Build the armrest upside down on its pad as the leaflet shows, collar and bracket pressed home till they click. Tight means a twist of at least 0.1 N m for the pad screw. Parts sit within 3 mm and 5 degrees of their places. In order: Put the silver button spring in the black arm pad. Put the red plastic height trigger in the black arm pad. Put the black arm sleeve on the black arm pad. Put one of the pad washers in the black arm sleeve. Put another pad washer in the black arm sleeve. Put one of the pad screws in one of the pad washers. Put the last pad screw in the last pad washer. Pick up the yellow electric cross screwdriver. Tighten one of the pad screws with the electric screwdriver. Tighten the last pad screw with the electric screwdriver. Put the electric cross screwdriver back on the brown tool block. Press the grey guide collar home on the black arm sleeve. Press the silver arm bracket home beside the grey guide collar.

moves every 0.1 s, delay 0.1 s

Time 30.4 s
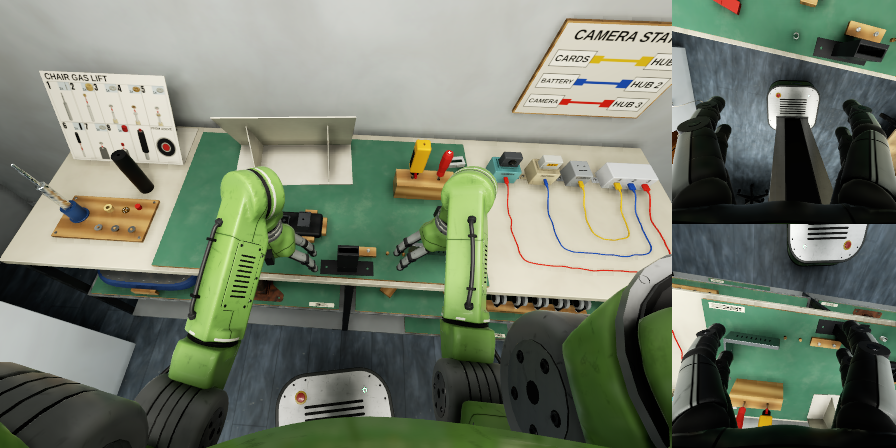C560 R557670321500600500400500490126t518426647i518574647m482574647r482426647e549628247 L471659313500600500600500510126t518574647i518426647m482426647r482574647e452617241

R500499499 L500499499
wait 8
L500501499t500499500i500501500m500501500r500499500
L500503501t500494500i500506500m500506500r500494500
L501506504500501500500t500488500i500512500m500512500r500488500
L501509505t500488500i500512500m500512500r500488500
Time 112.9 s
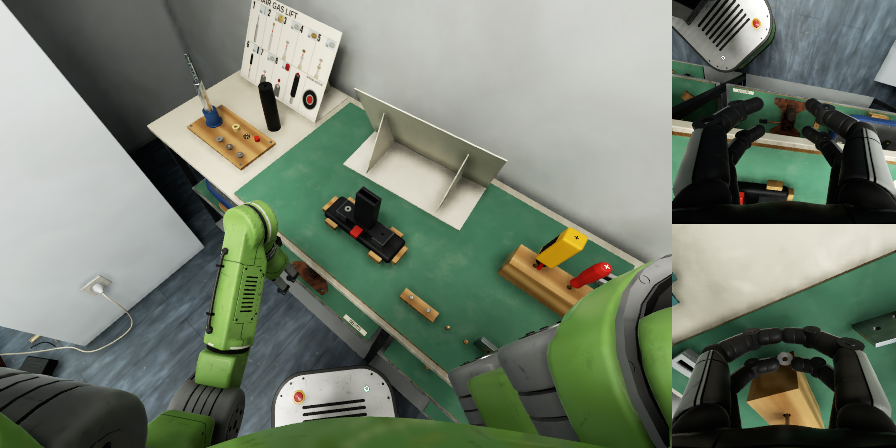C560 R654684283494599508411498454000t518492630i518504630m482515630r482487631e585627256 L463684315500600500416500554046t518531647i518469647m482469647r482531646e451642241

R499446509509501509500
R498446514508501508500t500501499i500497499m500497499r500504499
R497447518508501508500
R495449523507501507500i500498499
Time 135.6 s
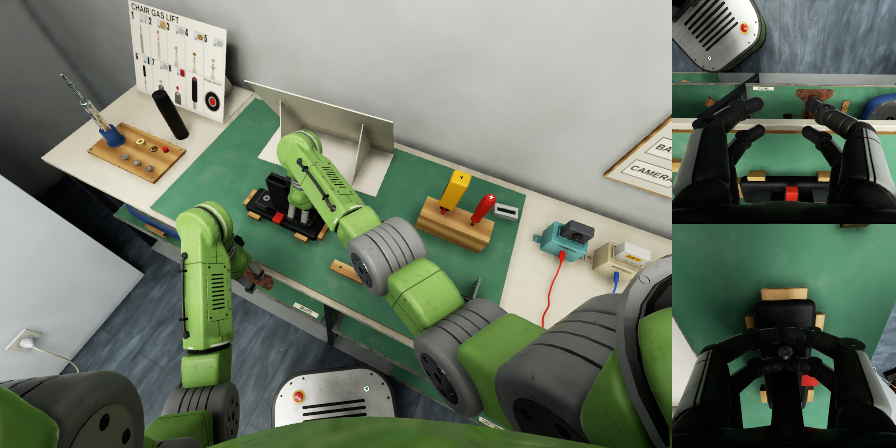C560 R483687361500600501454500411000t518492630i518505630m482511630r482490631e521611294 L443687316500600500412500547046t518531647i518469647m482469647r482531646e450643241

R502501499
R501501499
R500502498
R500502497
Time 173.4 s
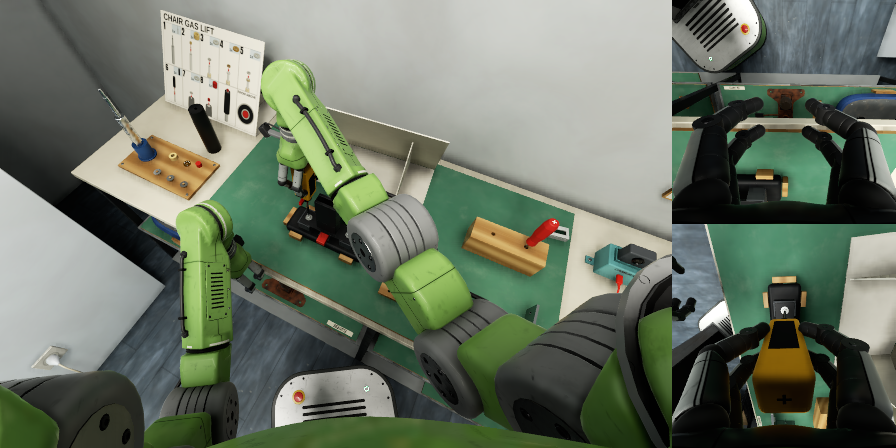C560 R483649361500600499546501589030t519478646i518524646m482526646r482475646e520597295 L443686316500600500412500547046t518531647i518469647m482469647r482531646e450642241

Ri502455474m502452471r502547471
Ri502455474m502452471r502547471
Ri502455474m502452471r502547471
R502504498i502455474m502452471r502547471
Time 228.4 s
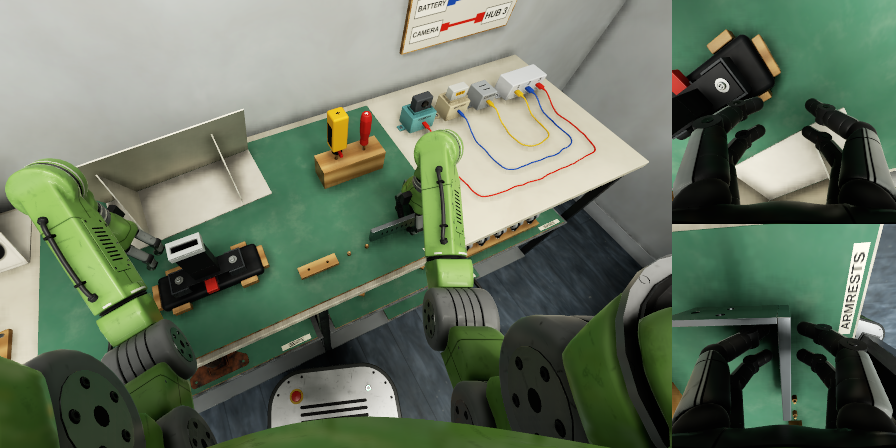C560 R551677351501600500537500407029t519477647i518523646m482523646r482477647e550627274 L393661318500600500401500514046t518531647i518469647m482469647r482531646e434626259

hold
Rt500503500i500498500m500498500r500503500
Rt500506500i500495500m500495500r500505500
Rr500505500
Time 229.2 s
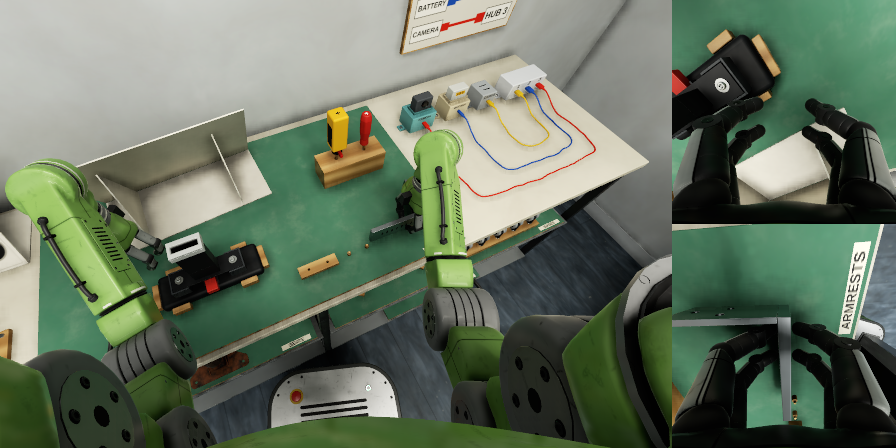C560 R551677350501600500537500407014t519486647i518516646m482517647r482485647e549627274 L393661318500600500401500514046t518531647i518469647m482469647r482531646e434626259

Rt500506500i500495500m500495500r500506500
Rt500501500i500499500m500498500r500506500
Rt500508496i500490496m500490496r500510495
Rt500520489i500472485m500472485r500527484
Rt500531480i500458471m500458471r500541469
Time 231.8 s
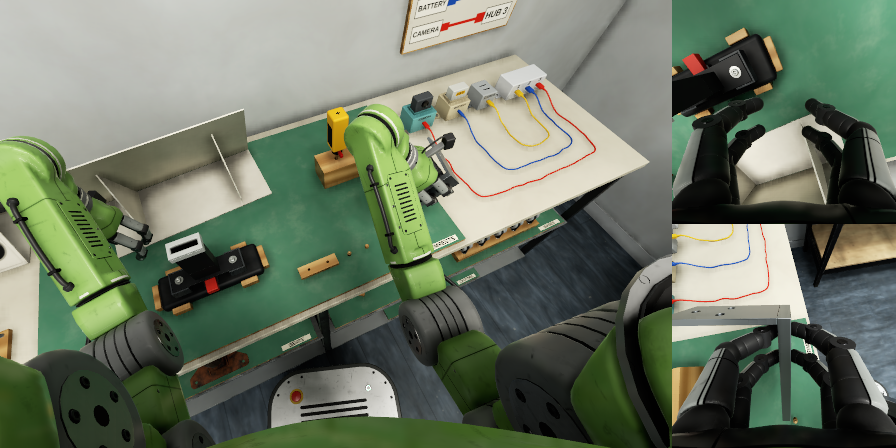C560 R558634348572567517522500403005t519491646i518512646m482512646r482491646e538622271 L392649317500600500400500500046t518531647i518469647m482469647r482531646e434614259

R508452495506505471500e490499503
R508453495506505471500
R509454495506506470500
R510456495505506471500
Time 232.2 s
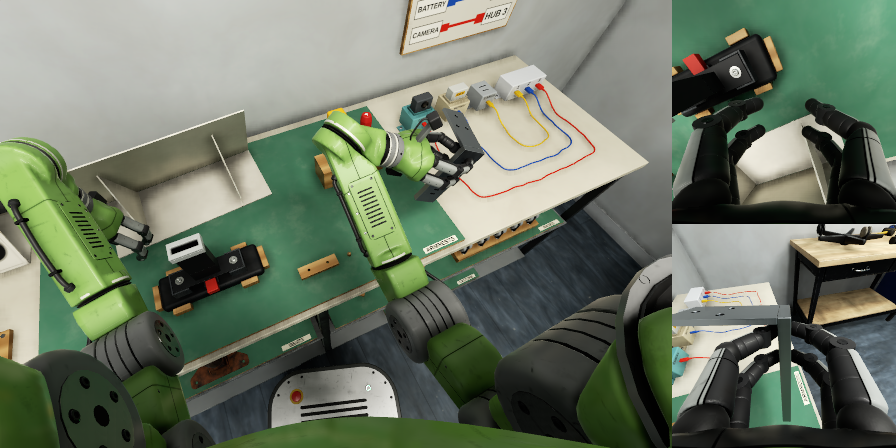C560 R562613346595528514514500401005t519491646i518512646m482512646r482491646e535623273 L392650318500600500400500500046t518531647i518469647m482469647r482531646e434615259

R508461496504504476500
R506470496503503481500
R504483497502502489500
hold
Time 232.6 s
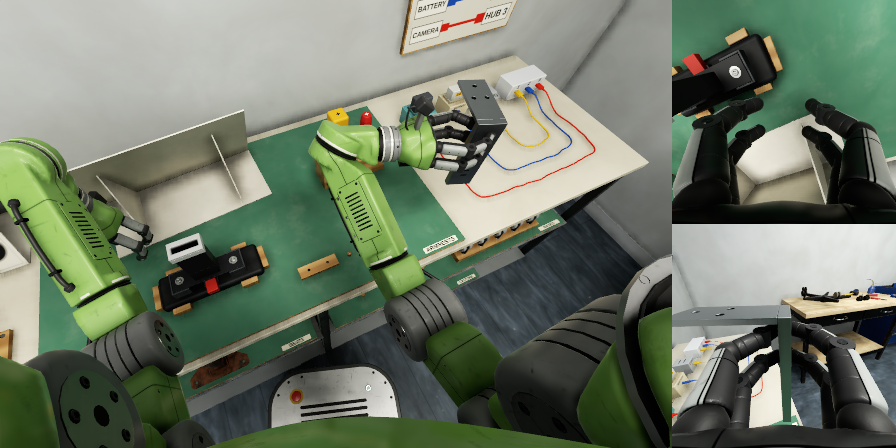C560 R565600345600500509509500400005t519491646i518512646m482512646r482491646e535622273 L392650317500600500400500500046t518531647i518469647m482469647r482531646e434615259

R501498498
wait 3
R501499498 L500499499
R501500498
hold
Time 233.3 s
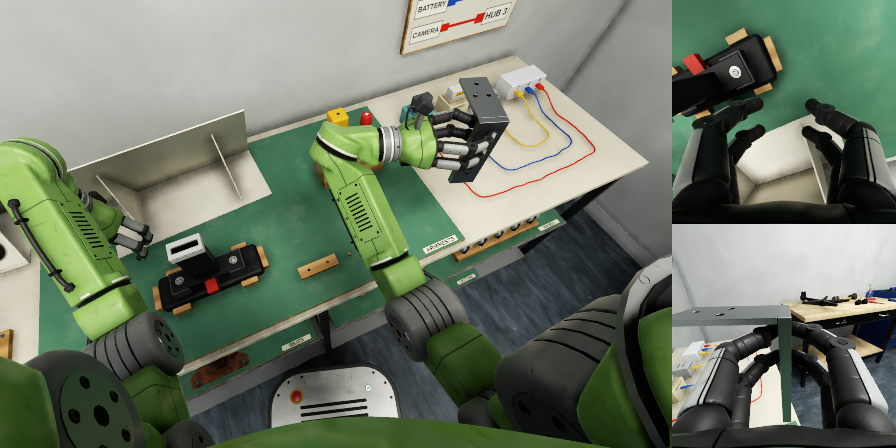C560 R565600345600500509509500400005t519491646i518512646m482512646r482491646e535622273 L392650318500600500400500500046t518531647i518469647m482469647r482531646e434615259

hold
hold
L500499499 B499503501
B497511505
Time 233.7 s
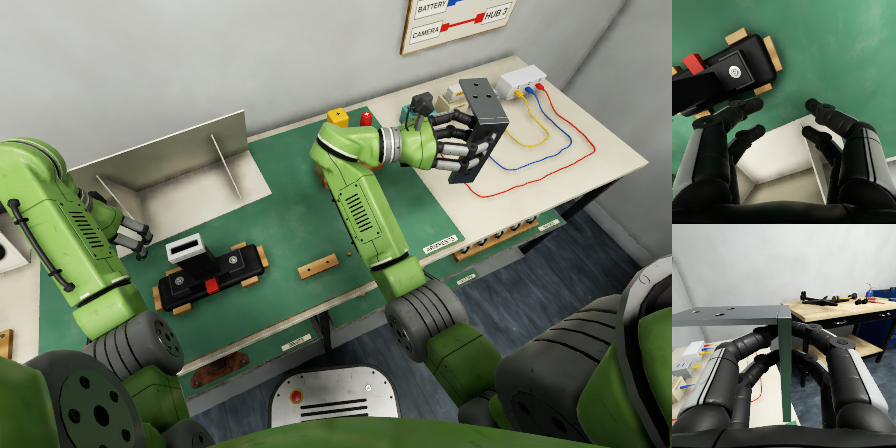C560 R565600345600500509509500400005t519491646i518512646m482512646r482491646e535622272 L392650317500600500400500500046t518531647i518469647m482469647r482531646e433615259

B494523511
B491535516
B489544520
B487550523
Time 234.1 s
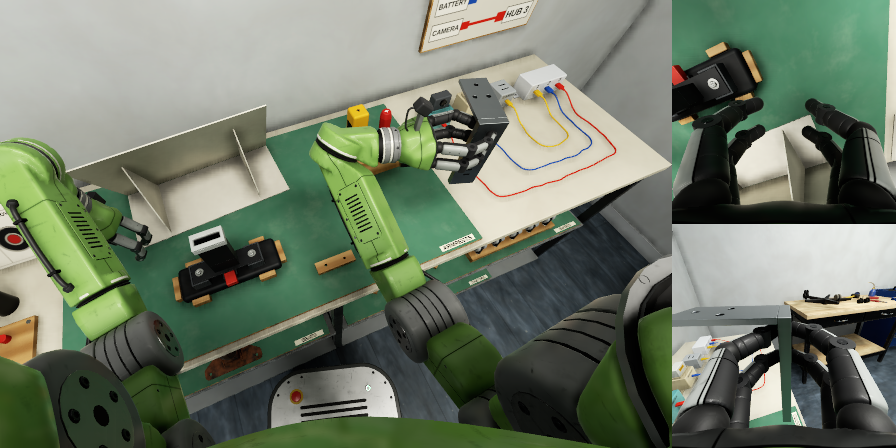C560 R564600344600500509509500400005t519491646i518512646m482512646r482491646e535622272 L391649317499600500400499500046t518531647i518469647m482469647r482531646e434615259

R498497498 B486554525
B486554524
B487551523
B488546521
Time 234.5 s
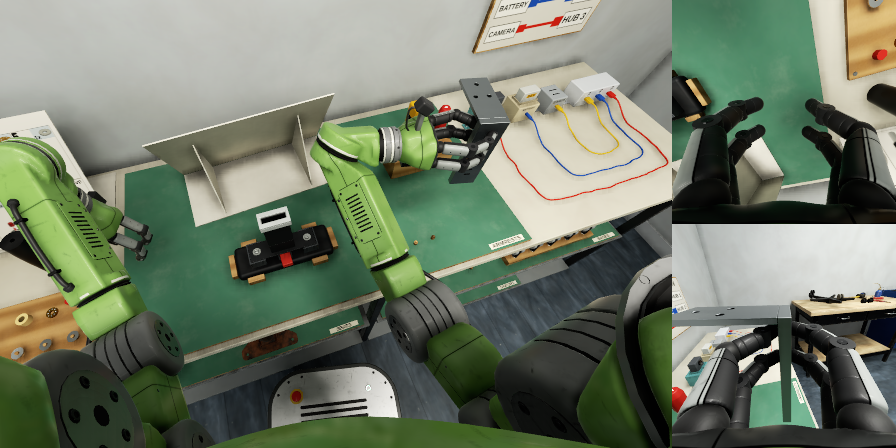C560 R565600345600500509509500400005t519491646i518512646m482512646r482491646e536622273 L392650318500600500400500500046t518531647i518469647m482469647r482531646e435615259

B490538518
B492528513
B496516508
B499508504
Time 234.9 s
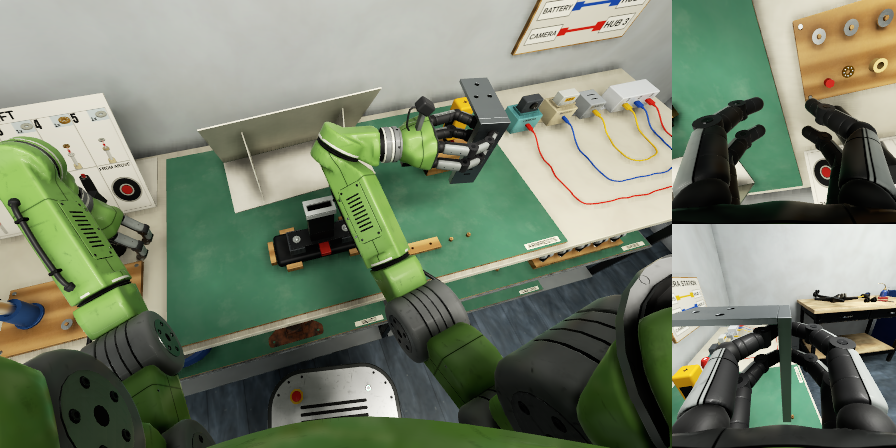C560 R566600345600500509509500400005t519491646i518512646m482512646r482491646e538623273 L393650318500600500400500500046t518531647i518469647m482469647r482531646e436615260

Rt500531480 B499512505
B498522510
B498529513
B498526511
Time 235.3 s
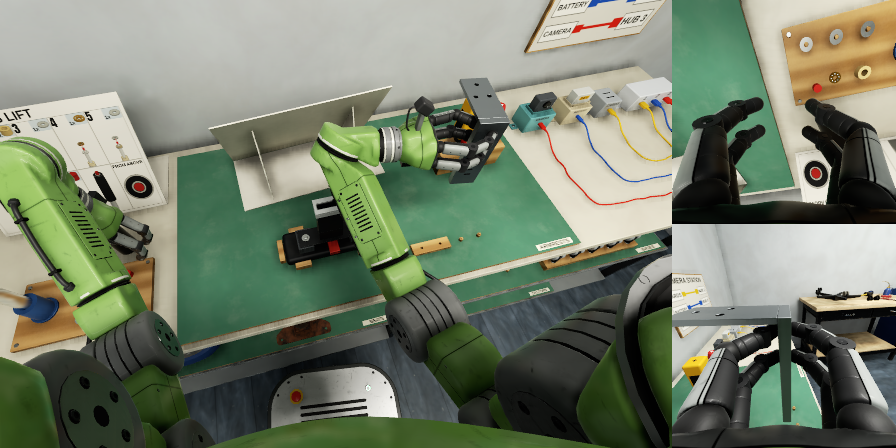C560 R564601345600501509509500400005t519491646i518512646m482512646r482491646e532622272 L391649317499600499400499500046t518531647i518469647m482469647r482531646e431615258

B498514506
hold
B500500500
B500501500
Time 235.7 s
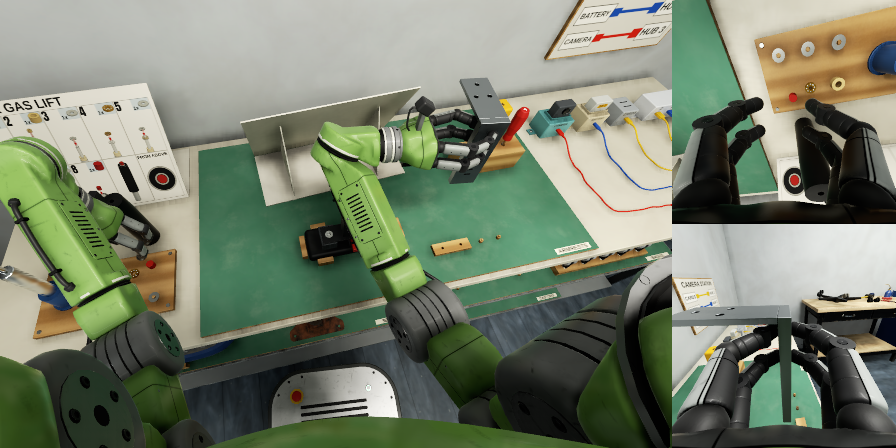C560 R566599345600500509509500400005t519491646i518512646m482512646r482491646e538622273 L394650318501600500400501500046t518531647i518469647m482469647r482531646e437615260

B500502501
B500504502
L494502498 B500507503
B500508503
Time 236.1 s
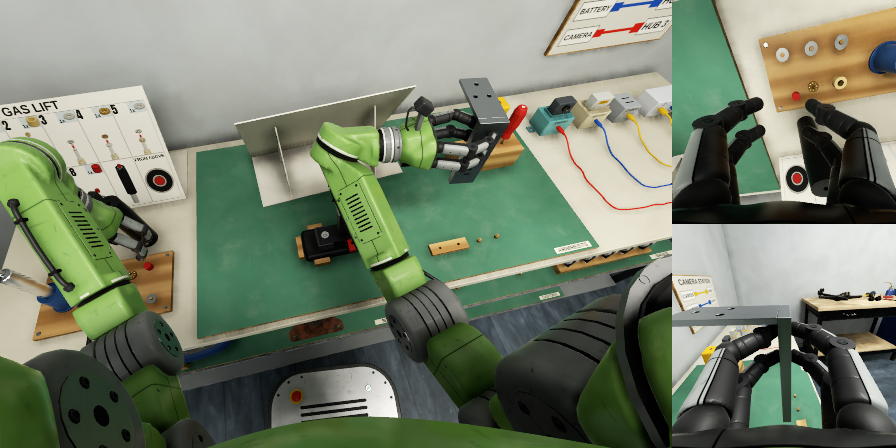C560 R565600345600500509509500400005t519491646i518512646m482512646r482491646e535622272 L392650318500600500400500500046t518531647i518469647m482469647r482531646e434615259

B499507503
B499507503
B499508503
B499509504
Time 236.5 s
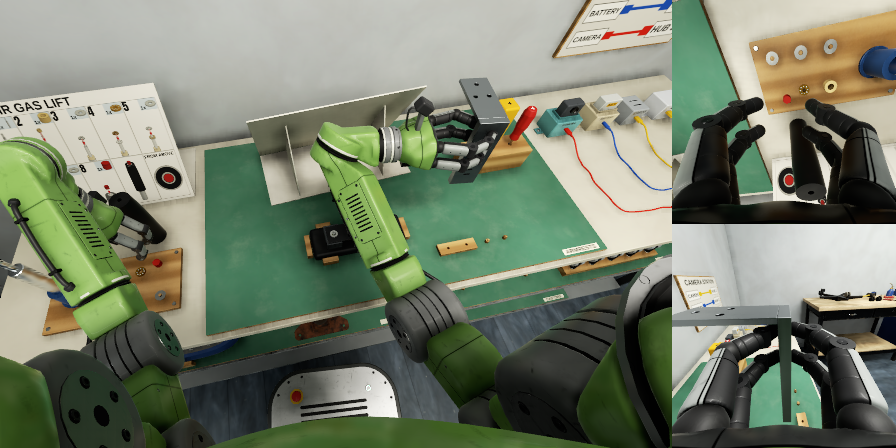C560 R565600345600500509509500400005t519491646i518512646m482512646r482491646e535622273 L392650318500600500400500500046t518531647i518469647m482469647r482531646e433615259

B499509505
B500510505
B500511504
B499511504
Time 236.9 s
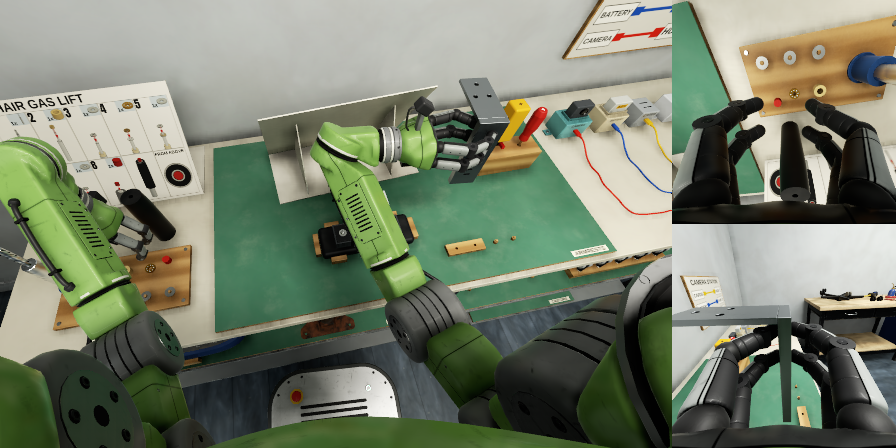C560 R565600345600500509509500400005t519491646i518512646m482512646r482491646e536622273 L392650318500600500400500500046t518531647i518469647m482469647r482531646e434615259

B499510505
B499510505
B499510504
B499510504
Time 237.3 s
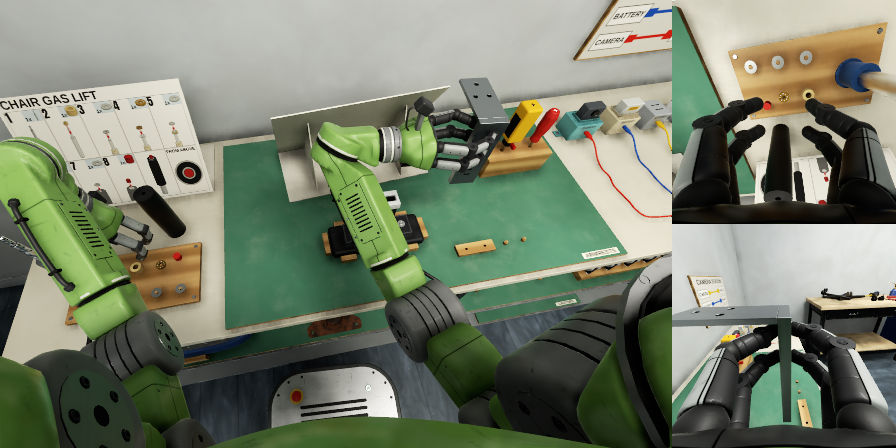C560 R565600345600500509509500400005t519491646i518512646m482512646r482491646e535622273 L392650318500600500400500500046t518531647i518469647m482469647r482531646e434615259

B499510505
B499510505
B500510504
B500509503
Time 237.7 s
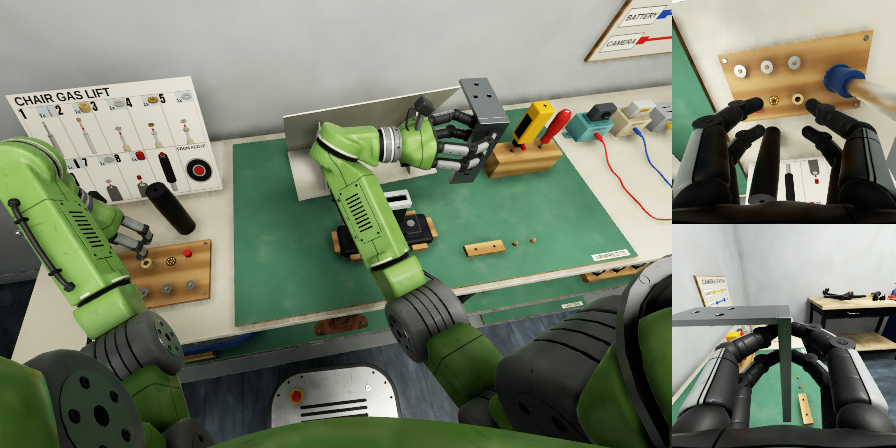C560 R565600345600500509509500400005t519491646i518512646m482512646r482491646e535622273 L392650318500600500400500500046t518531647i518469647m482469647r482531646e434615259

B499508503
B499507503
B500506503
B500505503
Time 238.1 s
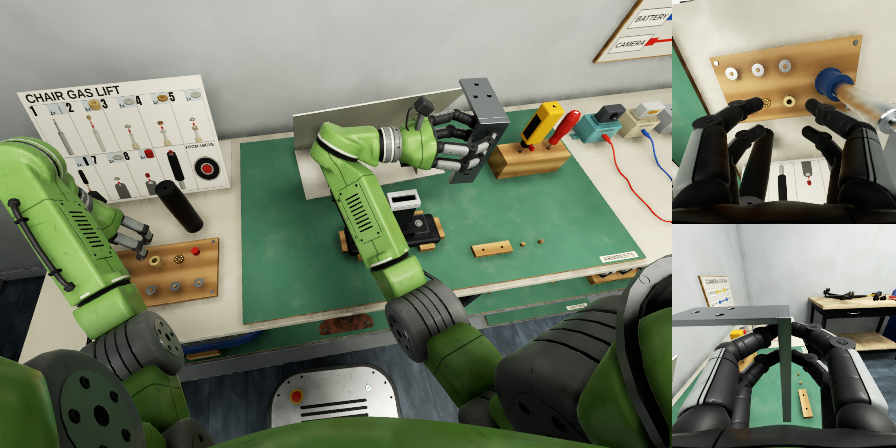C560 R565600345600500509509500400005t519491646i518512646m482512646r482491646e535622273 L392650318500600500400500500046t518531647i518469647m482469647r482531646e434615259

B499505502
B499504501
B500502501
B500501501
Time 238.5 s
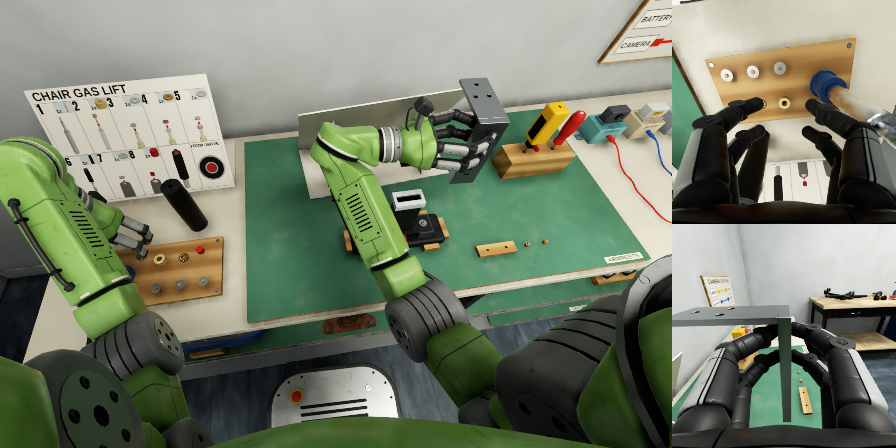C560 R565600345600500509509500400005t519491646i518512646m482512646r482491646e535622273 L392650318500600500400500500046t518531647i518469647m482469647r482531646e434615259

hold
hold
B500501500
hold
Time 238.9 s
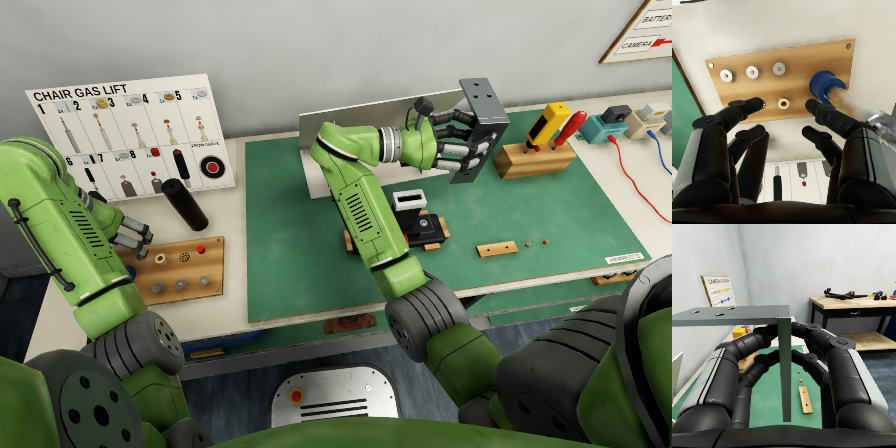C560 R565600345600500509509500400005t519491646i518512646m482512646r482491646e535622273 L392650318500600500400500500046t518531647i518469647m482469647r482531646e433615259

B500501501
B500502501
hold
B500502501
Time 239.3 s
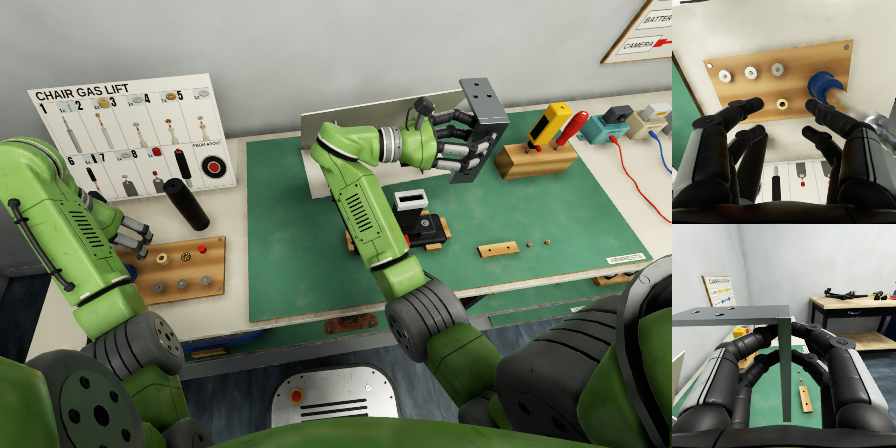C560 R565600345600500509509500400005t519491646i518512646m482512646r482491646e535622273 L392650318500600500400500500046t518531647i518469647m482469647r482531646e434615259

B500503502
B500504502
B500503501
B499503501
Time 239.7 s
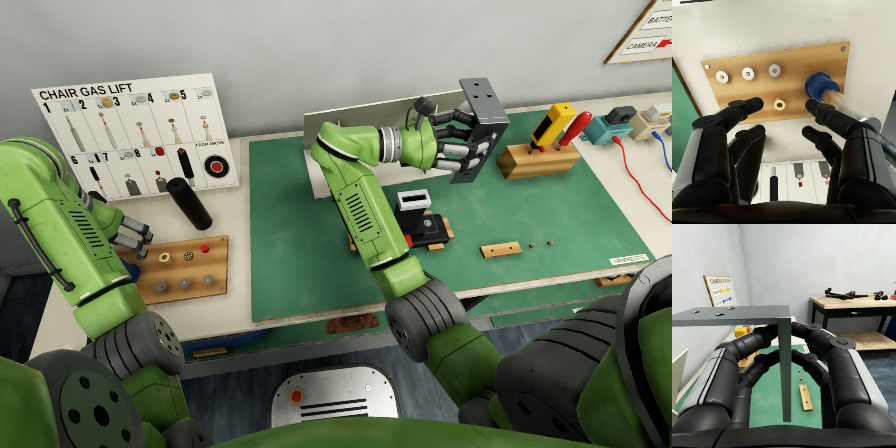C560 R565600345600500509509500400005t519491646i518512646m482512646r482491646e535622273 L392650318500600500400500500046t518531647i518469647m482469647r482531646e434615259

B499504502
B500505502
B500504502
B500504502
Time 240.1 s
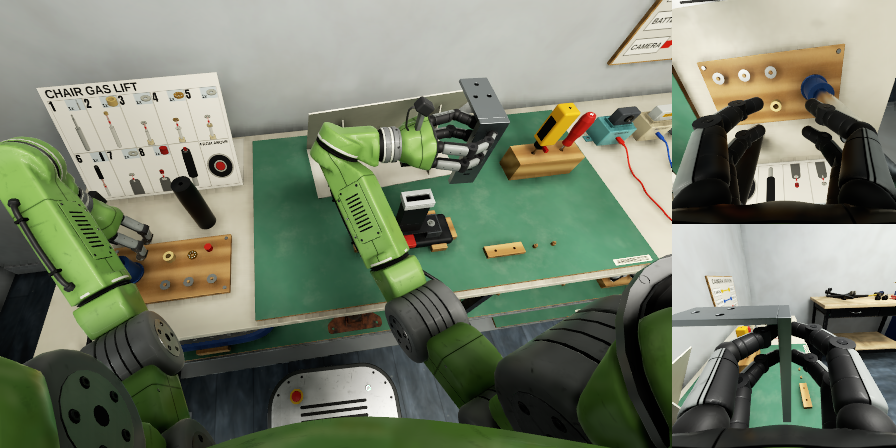C560 R565600345600500509509500400005t519491646i518512646m482512646r482491646e535622273 L392650318500600500400500500046t518531647i518469647m482469647r482531646e434615259

B500505502
B499505502
B499505502
B500505502
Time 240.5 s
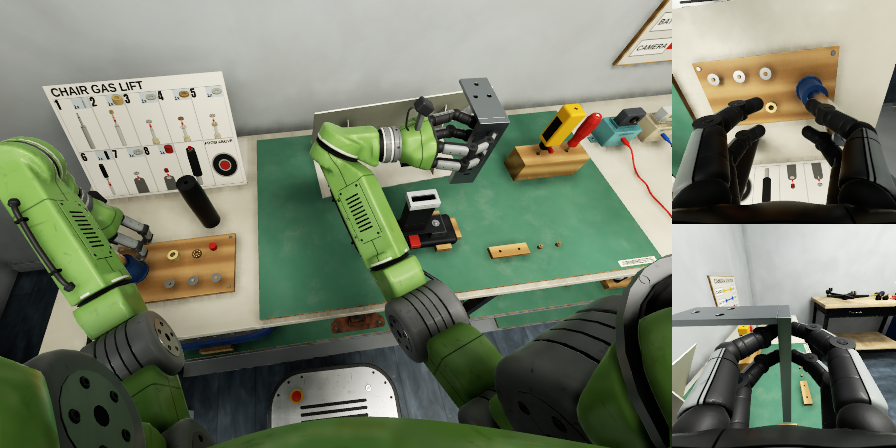C560 R565600345600500509509500400005t519491646i518512646m482512646r482491646e535622272 L392650318500600500400500500045t518531647i518469647m482469647r482530646e434615259

B500505502
Lr500503501 B499506503
Lt500503500r500505501 B499506503
Lr500507501 B500506503
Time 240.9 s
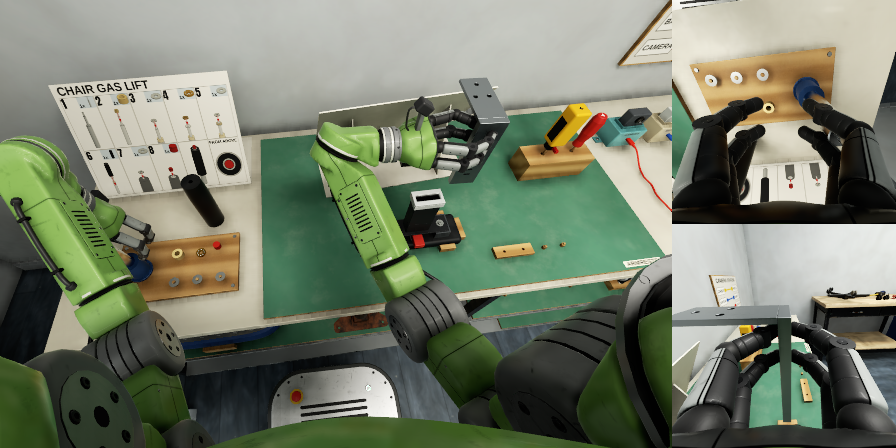C560 R565600345600500509509500400005t519491646i518512646m482512646r482491646e534622272 L393650318500600500400500501042t519527646i518469647m482469647r482525646e433615259

Lt500507501r500510501 B500505503
Lr500513501 B499506504
Lt499511502r500516501 B499506504
Lt499512502r500520501 B500506503
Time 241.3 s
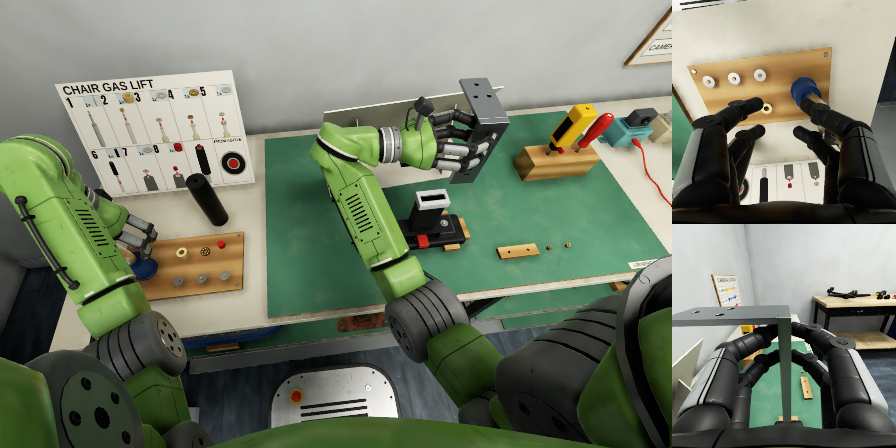C560 R564601344600501509509500400005t519491646i518512646m482512646r482491646e533622271 L393649319499600500400499503040t519525646i518469647m482469647r482517645e432615258

Lt499513502r500525502 B500505503
Ri500456466m500456466r500542467 Lt498514501r500530502 B499505504
Lt498515501r500535502 B499505504
Lt498516501r500540502 B499505503
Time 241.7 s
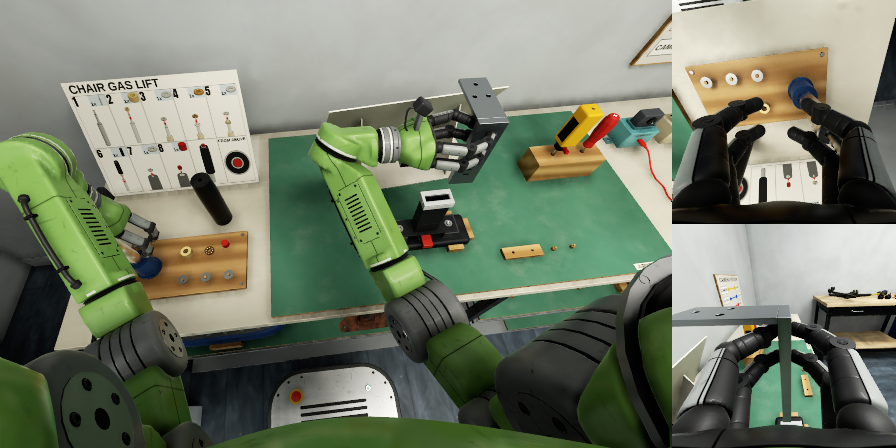C560 R563601344600501509509500400005t519491646i518512646m482512645r482491646e531622271 L394648319498600500400498504040t519525646i518469647m482469647r482511643e431615258

Lt498517501r500545502 B500505503
Lt498518501r500550502 B500505503
L493502497500500499500t498515501i500504500m500504500r500550502 B500499500
Lr500553502
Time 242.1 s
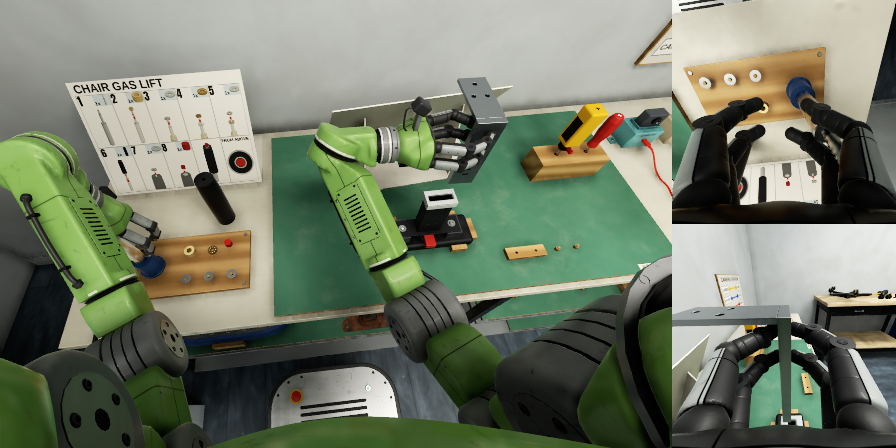C560 R563600344600500509509500400005t519491646i518512645m482512645r482491646e532622272 L396648320496600500400496507044t519530647i518470647m482470647r482516645e433615258

Lr500548500
Lt497505501
Lt497503501r500543498
Lt497501501
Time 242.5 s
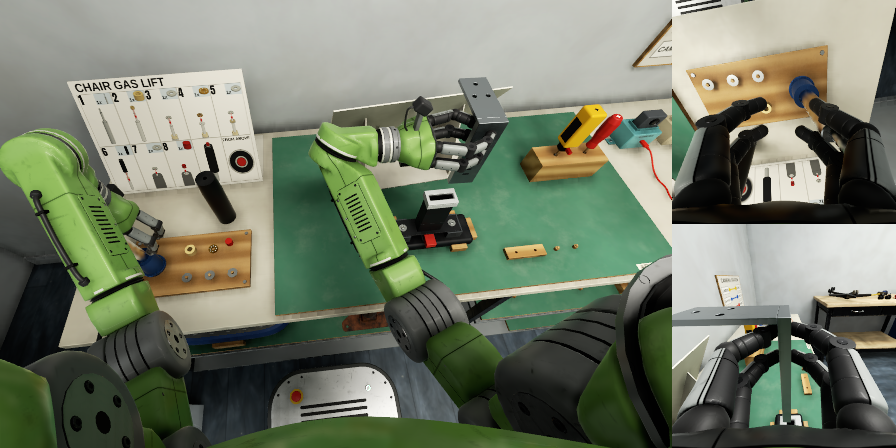C560 R564600345600500509509500400005t519491646i518512645m482512645r482491646e532622272 L397648321497600500400497507046t519536647i518473647m482473647r482523647e434615259

Lt497499501
Lt497497500
Lt498497500
L488502496t498496500r500541497
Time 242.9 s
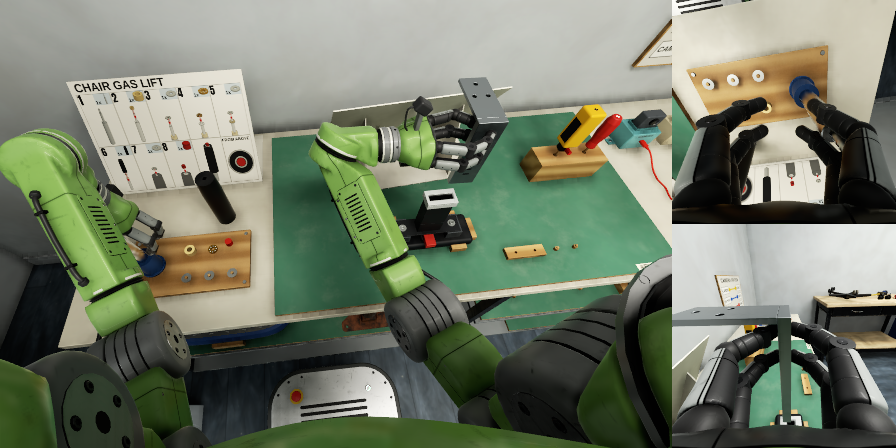C560 R564600345600500509509500400005t519491646i518512645m482512645r482491646e533622273 L397648321497600500400497507042t518532647i518473647m482473647r482523647e434615259

L497501499500500500500
Lt499497500
hold
Lt500502500r500506499
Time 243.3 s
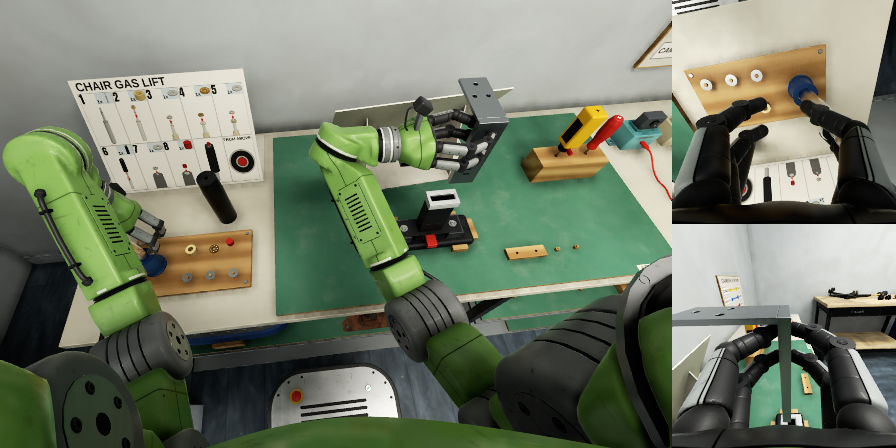C560 R565600345600500509509500400005t519491646i518512645m482512645r482491646e535622273 L398648321496600500400496508037t517526647i518473647m482473647r482560645e437615259

Lt501501500r500485502
Lr500477503
Lt501499498i500504498m500504498r500507500
Lr500507500
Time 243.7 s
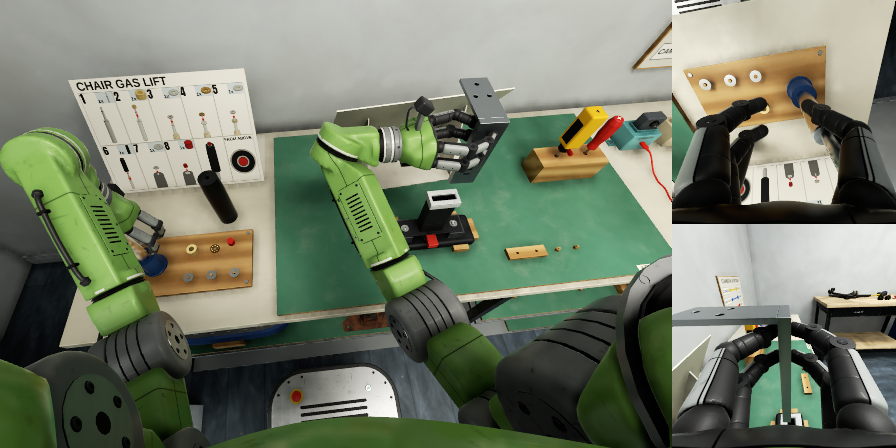C560 R565600345600500509509500400005t519491646i518512645m482512645r482491646e535622273 L398649321497600500400497507037t518526647i518473646m482474646r482554647e436615259

L500499498500500499500r500509500
Lr500508500
Li500501500
Lr500506500
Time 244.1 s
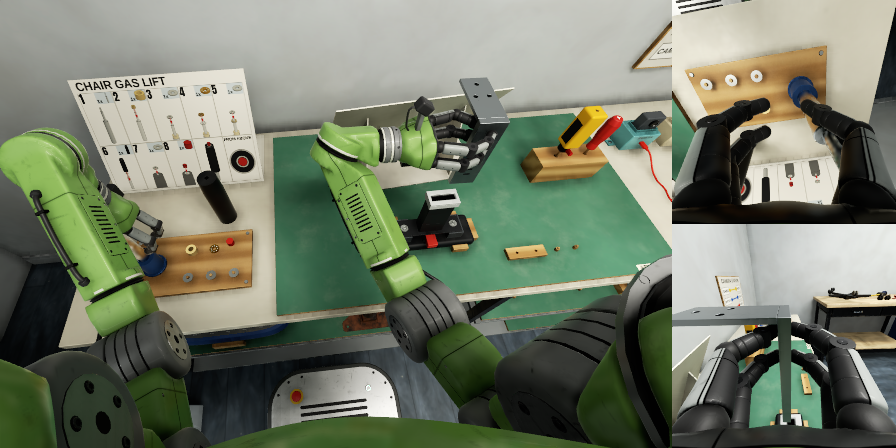C560 R565600345600500509509500400005t519491646i518512645m482512645r482491646e535622273 L398649321498600500400498507033t518525645i518477645m482477645r482566647e436615259

Lr500506499
hold
Lr500505499
hold
Lr500503500
Lr500502500
hold
Lr500499501
R500495499e500496501 L501496499r500497501e500498501
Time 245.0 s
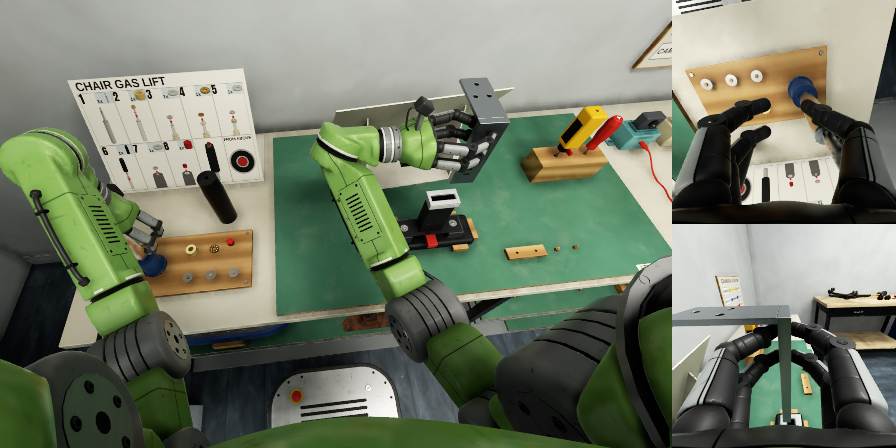C560 R565600345600500509509500400005t519491646i518512645m482512645r482491646e535622273 L398648321498600500400498507032t518525645i518477645m482477645r482576645e436615259

R500490499e500491501 L501491499r500496501e500492501
R501483498e500484501 L500484499r500498500e500485501
R501477498e500480501 L500478498e499480501
R501473498e499477502 L500473498r500502499e500475501
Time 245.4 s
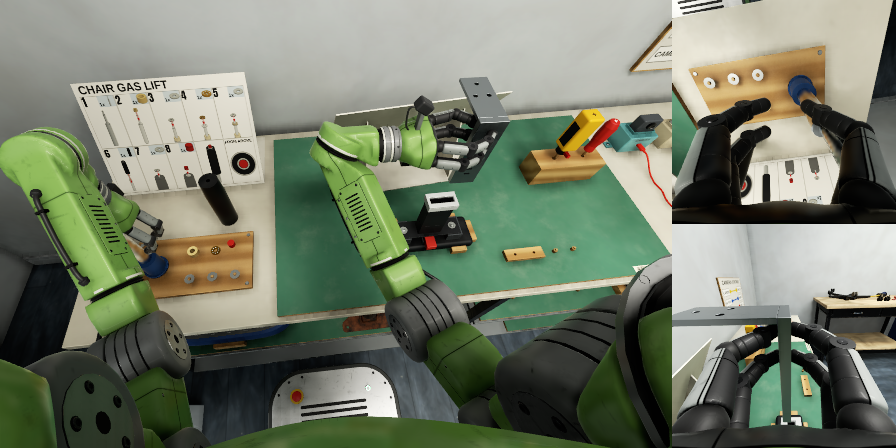C560 R565600345600500509509500400005t519491646i518512645m482512645r482491646e535622272 L399648321498600500400498507032t518525645i518477645m482477645r482572647e436614259

R500472498e499476502 L501473498r500502500e500474501
R500474499e499476502 L501475499e500476501
R501477499e500477501 L501478499e500479501
R501477499e500478501 L500478499e500479501
